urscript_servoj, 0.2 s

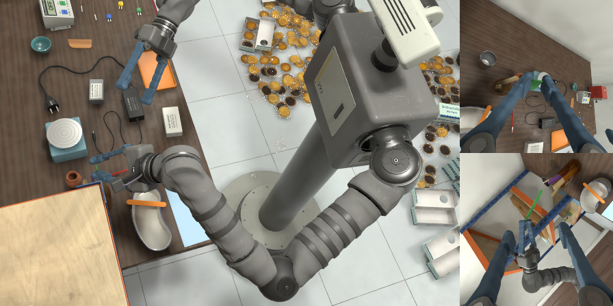R joints 62 54 -55 114 -108 47 105, 596 -88 323, 50 78 -38, -61 1 -79, 80. L joints 66 33 -49 100 -152 86 42, 702 101 306, 68 -39 -63, 2 -84 54, 17. Camera 648 573 1330, -23 -41 -89, -97 20 16
servoj([1.0884, 0.9380, -0.9527, 1.9947, -1.8782, 0.8134, 1.8257]) # right
rq_move(90) # right
servoj([1.1577, 0.5787, -0.8483, 1.7460, -2.6603, 1.4983, 0.7359]) # left
rq_move(220) # left

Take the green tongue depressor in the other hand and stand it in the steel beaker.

servoj([1.2299, 0.6077, -0.9384, 1.7053, -2.6911, 1.4862, 0.5845]) # left
rq_move(230) # left
